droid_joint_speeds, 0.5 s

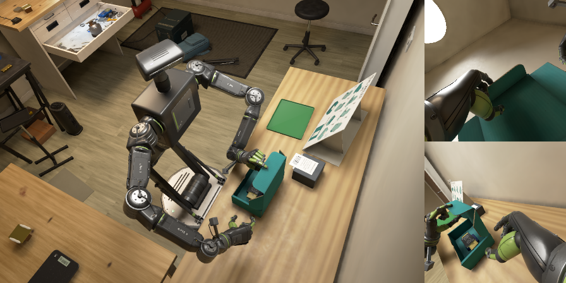R joints 101 59 -125 65 -3 60 146, 538 -302 1030, -27 77 -58, 94 35 3, 30, tips 15 16 124, 15 78 125, 6 43 74, -10 41 66, -21 39 60. L joints 74 10 -118 93 -58 -93 112, 538 -75 1054, 97 -23 -4, -1 15 -99, 30, tips 15 -19 124, 15 -84 124, 6 -43 69, -10 -40 60, -22 -40 55. Torso joints 449. Base. Camera 751 -705 2138, -36 49 -79, 87 47 -11

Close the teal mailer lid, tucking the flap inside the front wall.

[-0.01, -0.02, 0.01, -0.03, 0.01, 0.02, 0.00, 0.69, 0.000, 0.000, 0.000, 0.000, 0.000, 0.000, 0.000, 0.000, 0.000, 0.000, 0.000, 0.000, 0.000, 0.000, 0.000, 0.13, 0.39, 0.05, 0.83, 0.36, 0.13, -0.07, 0.69, 0.000, 0.000, 0.000, 0.001, 0.023, 0.008, 0.000, -0.002, 0.006, 0.000, 0.000, 0.005, 0.000, 0.001, 0.006, 0.000, 0.000, 0.000, 0.000]
